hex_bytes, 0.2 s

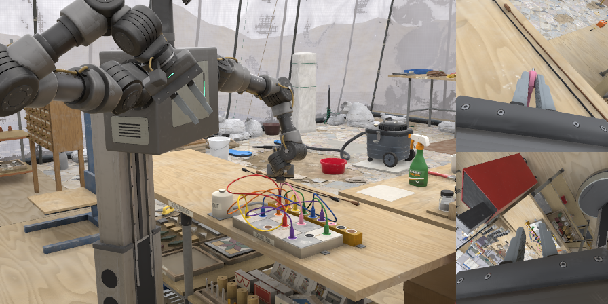R -60 153 1096, 54 80 26, -82 57 -8, 24. L 214 594 2206, 12 53 84, 99 0 -14, 13. Base. Camera 659, 0 21 98, 100 2 0

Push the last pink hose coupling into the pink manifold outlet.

800800800800800800C7F8097FA7FC7FE7F47FCFFD800800800
